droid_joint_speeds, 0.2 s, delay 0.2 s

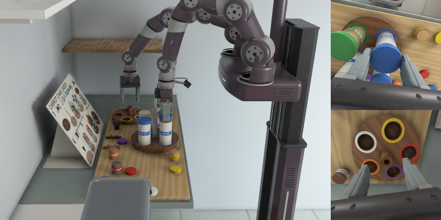R joints 12 61 27 54 0 38 67, 546 -296 108, 1 0 -100, 98 19 1, 65. L joints -26 31 36 97 -1 16 26, 379 38 167, 0 1 -100, 1 100 1, 59. Torso joints 888. Base. Camera 436 1548 798, -3 -93 -37, -100 3 1

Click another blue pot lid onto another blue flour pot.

[0.00, 0.00, 0.00, 0.00, 0.00, 0.00, 0.00, 0.31, 0.00, 0.07, 0.01, -0.05, 0.00, -0.04, 0.00, 0.48, 0.000, 0.000, 0.000, 0.00]
